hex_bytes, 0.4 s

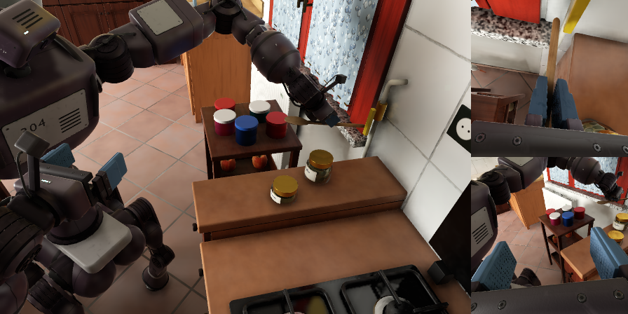R -240 346 391, 28 7 96, 96 -4 -28, 94. L 314 574 851, 67 73 16, 21 1 -98, 10. Camera 776, 0 65 76, 100 0 0

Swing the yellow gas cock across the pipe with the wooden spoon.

8008008008008008000008179D17F8800800800FFD
